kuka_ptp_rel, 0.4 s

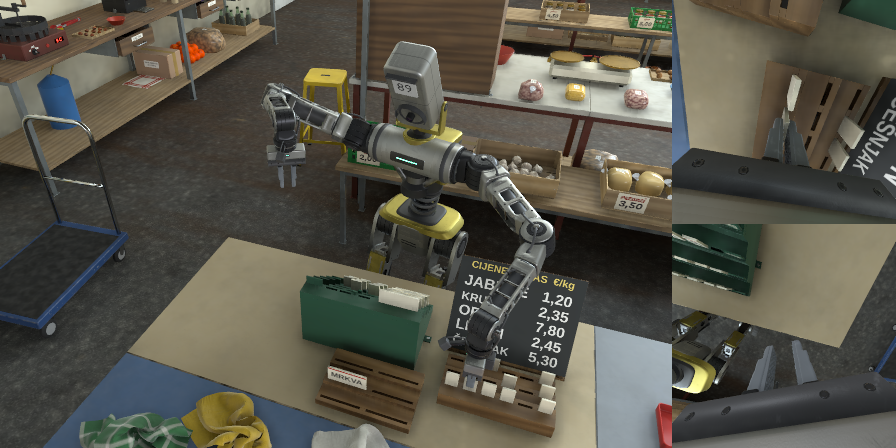R joints 136 60 -113 111 -64 99 6, 371 -269 374, 1 0 -100, 69 -73 1, 24. L joints 82 55 -103 64 94 -70 -67, 507 435 80, 0 1 -100, -97 -24 -1, 5. Torso joints 443. Base. Camera 1429 650 1235, -66 -46 -59, -57 82 0

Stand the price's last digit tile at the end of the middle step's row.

L: PTP_REL {A1 0.24, A2 0.16, A3 0.06, A4 0.32, A5 -0.09, A6 -0.25, A7 0.17}
L: GRIP(0.0)
